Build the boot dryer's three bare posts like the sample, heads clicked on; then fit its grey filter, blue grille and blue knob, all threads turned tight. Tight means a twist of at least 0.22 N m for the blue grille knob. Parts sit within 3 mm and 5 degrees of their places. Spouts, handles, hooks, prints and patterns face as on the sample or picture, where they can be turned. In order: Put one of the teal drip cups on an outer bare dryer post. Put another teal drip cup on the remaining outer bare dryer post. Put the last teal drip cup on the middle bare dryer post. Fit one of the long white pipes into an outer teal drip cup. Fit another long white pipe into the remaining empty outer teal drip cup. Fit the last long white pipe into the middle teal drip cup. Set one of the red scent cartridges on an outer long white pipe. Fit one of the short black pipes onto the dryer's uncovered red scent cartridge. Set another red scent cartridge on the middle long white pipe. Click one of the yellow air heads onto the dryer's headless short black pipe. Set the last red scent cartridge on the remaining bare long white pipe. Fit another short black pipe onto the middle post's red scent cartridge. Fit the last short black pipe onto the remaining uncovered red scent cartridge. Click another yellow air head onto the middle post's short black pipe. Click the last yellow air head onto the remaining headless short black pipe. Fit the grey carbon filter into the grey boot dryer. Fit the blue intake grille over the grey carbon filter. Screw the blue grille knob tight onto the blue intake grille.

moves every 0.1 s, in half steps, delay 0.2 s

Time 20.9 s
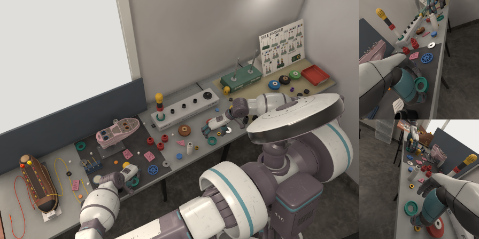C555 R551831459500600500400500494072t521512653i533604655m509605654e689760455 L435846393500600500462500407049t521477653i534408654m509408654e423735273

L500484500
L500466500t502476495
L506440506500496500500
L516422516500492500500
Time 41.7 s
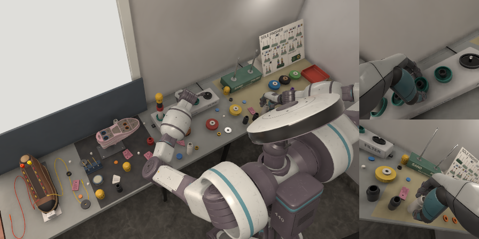C555 R639833509500600500474500597037t521529653i534587655m509587654e725711434 L507833515510599505549500413049t522478653i534408654m509408654e472789381

Rt500503500i500495500 Lt500500499m500499500
Rt500503500i500495500m500495500 L500496500t500502500i500497500m500497500
Rt500504500i500495500m500495500 L500482500t500506500i500493500m500493500e491490504
Rt500499500i500499500m500495500 L500462500t499505500
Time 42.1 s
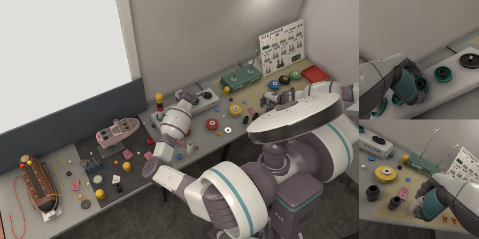C555 R639833509500600500474500597028t522533653i534581655m509581654e725711434 L507833515509599505549500413052t522479653i534406655m509407654e472789381

Rt500505499i500498499m500499499 L498432496499506502500t499502500i500497500m500497500
Rt501514497i499494498m499496498 L497410489498516503500
Rt502522494i499491497m499493496 L491396476497524505500i500501500e451458502
L486398460499530506500e438456487
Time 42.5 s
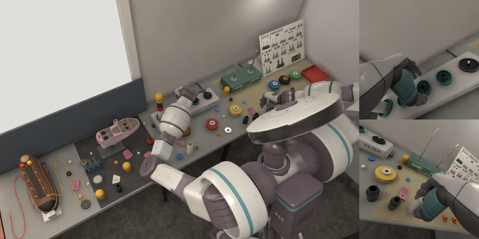C555 R639833510500600500474500597026t521533653i534579655m509579654e725711434 L506823515509599505547500412063t522484653i534400655m509401654e470787382

Rt502520494i498489497m500490496 L476412438498532508500
R498496499 L471426419498534508500
R498484499 L465448404496534507500
R498464499t502521494i498488496 L465466397496534507500
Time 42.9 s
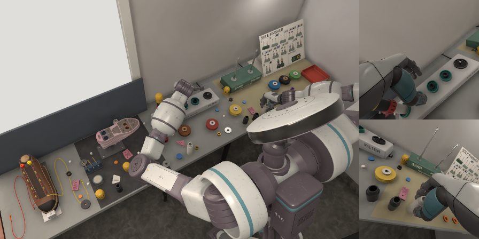C555 R639833510500600500474500597023t521536653i534579654m509579654e725711434 L503803505504600503527502404062t522483653i534401655m509401654e458779380

R490436501500498500500 L461484392496532507500
R477420503m499490496 L458492393496532507500e430474402
R447420508500496500500t502522493m499489496 L450498395496534507500
R417434512500494500500 L439500402496534507500
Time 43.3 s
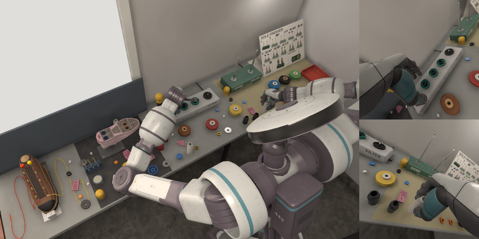C555 R637824510500600500473500596023t521535653i534578654m509579654e725706433 L495797484498600502504502400062t522483653i534401655m509401654e444775363

R396454516500492500500 L423504417494532506500
R390468519498492499500 L408502435496532507500
R385480519498492499500e458624540 L397502459496534507500
R382484520500492500500 L388500477496534507500
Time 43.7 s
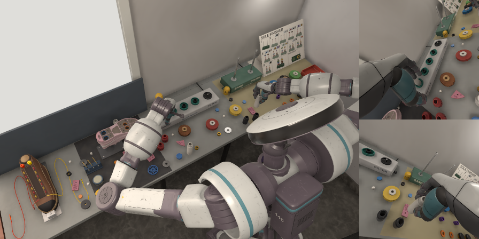C555 R620811512500600500469500595023t521535653i533578654m509578654e724711435 L482797465493600501481499402062t522483653i534401655m509401654e431768342

R381488519502492501500 L385500498496532507500
R382494517502492501500 L384502514496532507500
R383498518501492498500 L387502527498532508500
R383500518501494498500 L389500536498532508500
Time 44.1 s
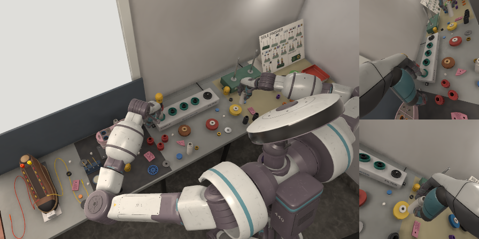C555 R596808516500600499464500593023t521535653i533578654m509578654e713737444 L459797461488599501458496409062t522483653i534401655m509401654e424759331

R382500517502494501500 L393504542498532508500
R383500518502492501500e400562546 L393504545499532509500
R384500516500492500500 L396510544499532509500
R384498516500492500500 L397518542498532511500
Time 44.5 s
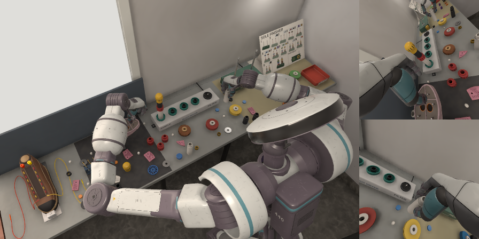C555 R572808520500600500459500591023t521535653i533578654m509578654e694757454 L436797469483599503438492422062t522483653i534401655m509401654e423755337

R384500516502492501500 L400532541498532511500
R383500518502494501500 L405542540498532511500
R386504517502494501500 L420560535498530511500
R394508515502494501500e403518525 L436574527499528509500e528494572
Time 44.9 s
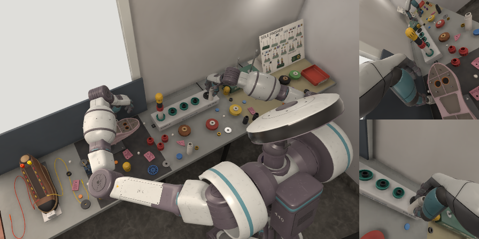C555 R548808523500600499454501589023t521535653i533578654m509578654e671767462 L414802478479598507422488438062t522483653i534401655m509401654e426752351

R420516511 L460572516499516506500
R449520508 L483554506
R478516501 L497530501500500504500
hold
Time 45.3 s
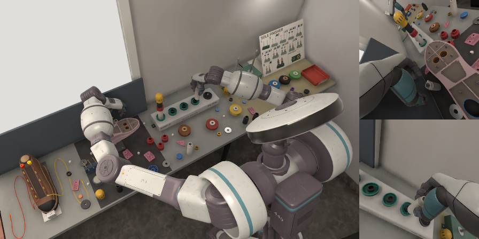C555 R528810526501600499451501587023t521535653i533578654m509578654e651771468 L403815483477597510414485451062t521483653i534401655m509401654e432752366

hold
hold
hold
hold
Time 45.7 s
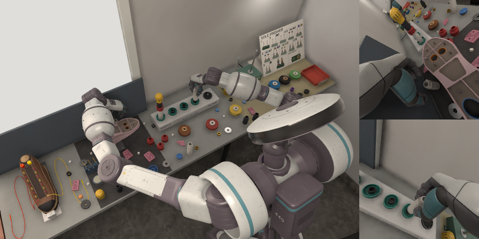C555 R526811526500600500451500587023t521535653i533578654m509578654e648772467 L403817483475596510414483451062t521483653i534401655m509401654e432753367

R500510500 Lt500496500i500504500m500504500
R500518500501500503500 Lt500495500i500505500m500505500
R500524500 Lt500495500i500505500m500505500
R500524500 Lt500496500i500505500m500505500
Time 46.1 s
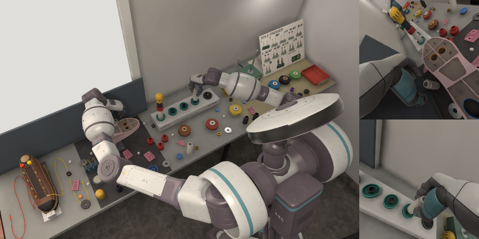C555 R526813526500600500451500587023t521535653i533578654m509578654e648773467 L402818483475596510414483451058t522482653i534403655m509403654e432753366

R500526500 L500500500t500496500i500505500m500505500
R500524500 L499502497
R500512500 L501512491t500501500i499500500m500501500
L501526487t500495499i499503499m500503499
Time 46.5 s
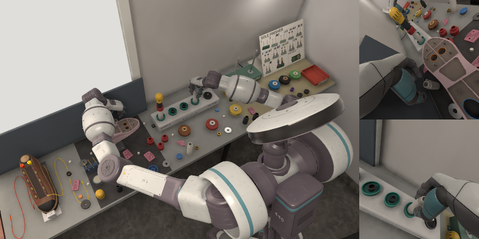C555 R526818526499600500451499587023t521535653i533578654m509578654e649775466 L403818483475596510414483451047t522477653i534409655m509409654e432753366

L500548488498502499500t499500500i500501500m500500501
L499558495t500499500m500501500
L500552500t500492499i500504500m500503499
L502538501t500499500i500499500m500499499
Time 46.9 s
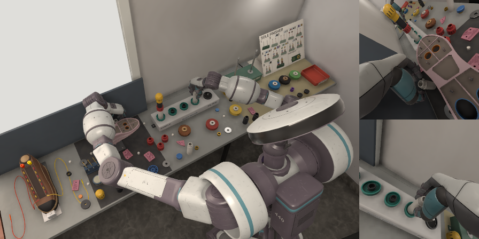C555 R526818526499600500451499587022t521535653i533578654m509578654e649775465 L403825480476597509414483452043t521475653i534411654m509411655e433755365

L499518502m500498500
hold
hold
hold
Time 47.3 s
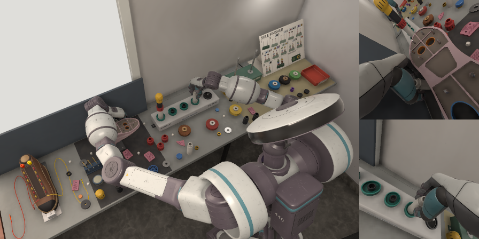C555 R526818526499600500451499587023t521535653i533578654m509578654e649775465 L403831481476597509414483452042t521473653i534411654m509410654e435758367

Lt500499500i500501500m500501500
L500502500t500496500i500504500m500504500
hold
Lt500496500i500504500m500504500
Lt500497500i500504500m500504500
Li500504500m500504500
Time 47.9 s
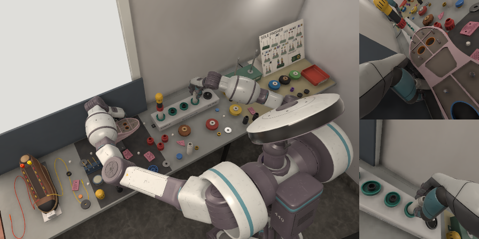C555 R526818526499600500451499587023t521535653i533578654m509578654e649775465 L403832480476597509414483452037t521471653i534413654m509413654e435758367

Lt500497500i500504500m500504500
Li500504500m500504500
Lt500497500i500505500m500504500
Lt500502500i500499500m500504500
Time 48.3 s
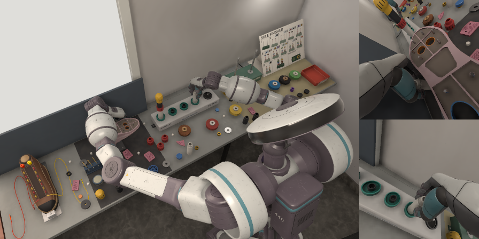C555 R526818526499600500451499587023t521535653i533578654m509578654e649775465 L403831481476597509414483452029t522468653i534418654m509418654e435758367

Lt500495499i499502499m500502499
Lt502481495i499508497m499507497
Lt502474493i498512497m499509496
Lt502477493m499510496
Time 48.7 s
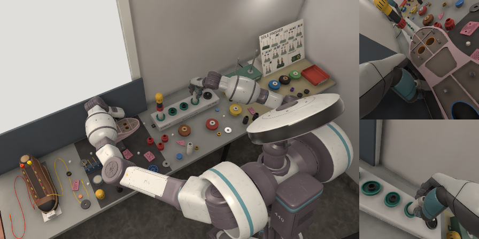C555 R526818526499600500451499587023t521535653i533578654m509578654e649775465 L403831481476597509414483452028t521468653i534419654m509421654e435758367

L500494500i498513497m500511496
L500484500
L499468502
L499460502
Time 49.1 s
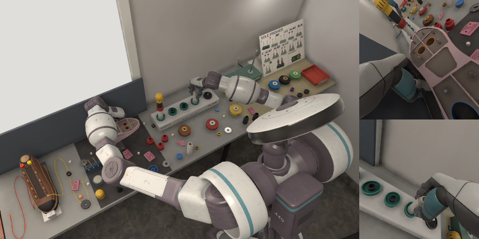C555 R526818526499600500451499587023t521535653i533578654m509578654e649775465 L403831480476597509414483452023t522464652i533420655m508421654e435758367

L500460500
L500470500e488484493
L500484500e493488496
L500494500
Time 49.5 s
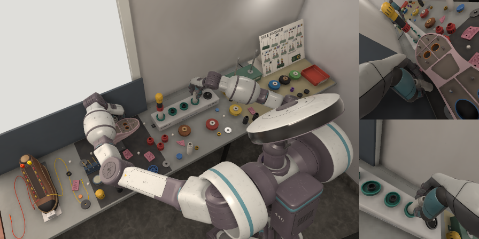C555 R526818526499600500451499587023t521535653i533578654m509578654e649775465 L403824481476597509414483452023t522464652i534420655m509421654e433756365

hold
hold
Rt502517496i499491498m500492498 L499480502501496498500
R500502500t501506499i500497499m500497499 L499456502501490498500
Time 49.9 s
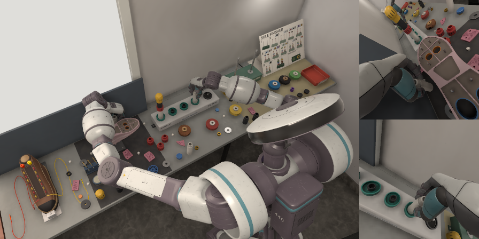C555 R526818526499600500451499587022t521535653i533578654m509578654e649775465 L403821480476597509414483452023t522464652i534420655m509421654e432754365

Rt500499500i500501500m500501500 L500424500501484498500
L503404495501482498500
Rm500501500 L505388491501478498500t501478493i498514495m499512495e470462464
R500498500t500500499i500501500m500501500 L509390484501476498500t501476493i498515495m499513495
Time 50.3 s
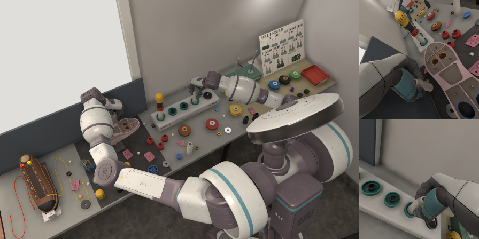C555 R526818526499600500451499587026t521534653i534580654m509579654e649775465 L403811481476597508418484445023t522464652i534420655m509421654e430752362

R500484500t500498500i500503500m500503500 L515400474501478498500t502473491i498516495m499514494
R500464500t500493500i500509500m500509500 L525416461501480498500t503469489i498517494m499516493
R500436500t501492501i500509500m500510500e502472517 L541448445501480498500
R500420496t501495500m500507500 L560480436499480497500
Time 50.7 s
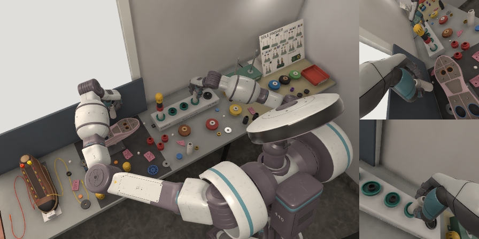C555 R526816526499600500451499587029t521532653i534582654m509582654e648775465 L405789476475597505428485433022t521464652i534421655m508421654e424746354

R498426476500498500500i500502500m500502500 L582498439500480496500
R492446449500496500500 L598500450502478497500
R488468421498494499500 L607502463502478497500e492504447
R485484401498492499500 L612502470500478496500
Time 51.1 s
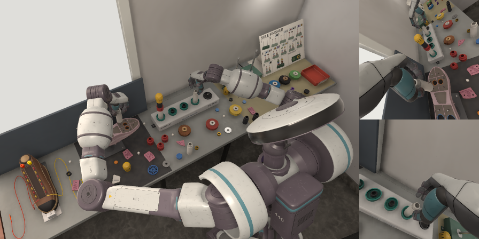C555 R526802523498600501450499587043t521526653i534590654m509590654e649770469 L419784464476597502438486422022t521464652i534421654m508421654e420745338

R485500390498492499500e502514489 L613502475500476496500
R484506387499492497500e498518487 L615502481499476497500
R485510390499492497500e494520487 L613498492501476498500
R483518389498492499500e490528485 L614502503500478496500
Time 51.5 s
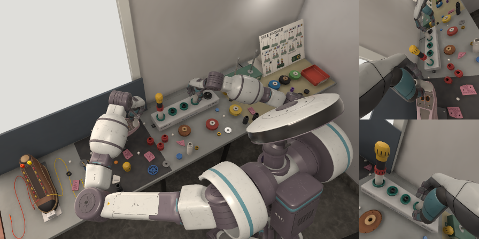C555 R523799503499600501446499584043t522526653i534590654m509590654e650772467 L442784458477597499452488413022t521464652i534421654m508421654e419747329

R485518390498492499500e486528485 L612502518500478496500
R485516390498492499500e482530483 L610500533501478498500
R484518392498494499500e478530483 L602498552501476498500
R484522392498492499500 L594500566501476498500
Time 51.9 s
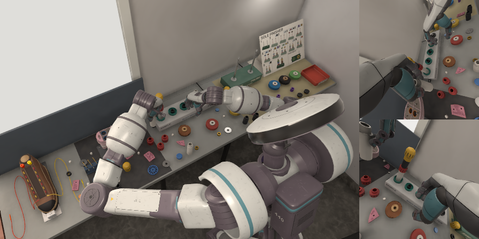C555 R520802480499600501442499581043t522526653i534590654m509590654e648777464 L466784459479598495467488406022t521464652i534421654m508421654e421751335

R484524392498492499500 L583502580501478498500
R486528393498492499500 L573500590501478498500
R486534400500494500500e472538472 L563500599501478498500
R489544408498494499500e477536473 L550500601503478499500
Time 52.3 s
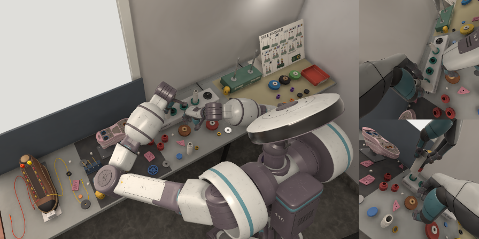C555 R517806457499600500437499578043t522526653i534590654m509590654e643784460 L484784474481598492483489402022t521464652i534421654m508421654e430757356

R491544435498496499500e486528476 L525500600503478499500
R494540462 L502506593503480499500
R496524486 L481528577503480499500
L475564555503480499500
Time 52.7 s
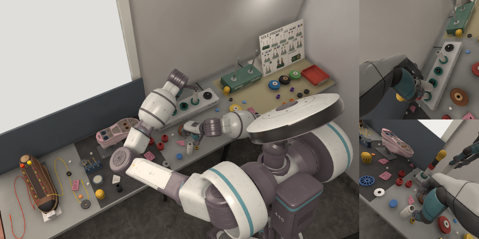C555 R515815441500600500435500576043t522526653i534590654m509590654e638792454 L493784494484598490499489401022t521464652i534421654m508421654e442759378

L477590533503480499500
L485598519503482499500t504470489i497518494e519540490
L491586508e512534486
L495562501e505524487
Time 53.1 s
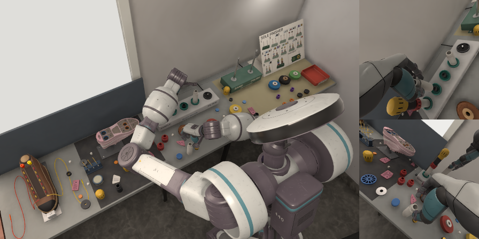C555 R514817440500600500435500576043t522526653i534590654m509590654e638793453 L490797504487598488514490401022t521464652i534421654m508421654e449762384

L497534498502500501500e502514489
hold
hold
hold
